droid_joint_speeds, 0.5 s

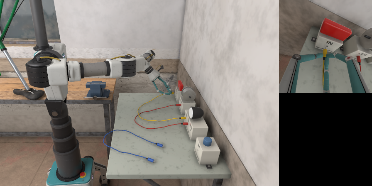R joints 90 -13 -97 55 -134 82 2, 713 183 49, 66 -22 -72, -31 -95 0, 6, tips 0 -15 198, 7 4 199, -1 5 197. Torso joints 334. Base. Camera 384 -1026 696, 8 88 -47, 100 -9 1

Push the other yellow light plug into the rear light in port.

[-0.01, -0.02, 0.00, -0.09, -0.01, -0.03, -0.04, 0.98, 0.000, 0.000, 0.000, 0.000, 0.000, 0.000, 0.000, 0.000, 0.000, 0.000, 0.000, 0.000, 0.000]
